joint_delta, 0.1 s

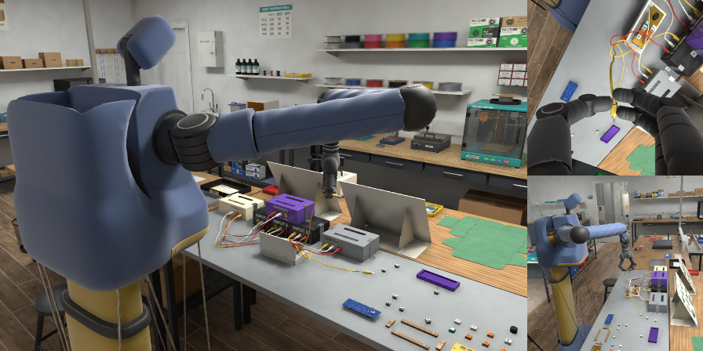R joints 110 60 -107 123 -82 5 127, 635 -354 346, 6 2 -100, 90 43 6, 1, tips 0 -15 159, 15 5 160, -15 13 160. Torso joints 903. Base. Camera -710 -1027 890, 77 56 -30, 59 -81 -1

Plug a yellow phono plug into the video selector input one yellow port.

R550477500508482555498499t500502499i500497499m500498499 B500500500
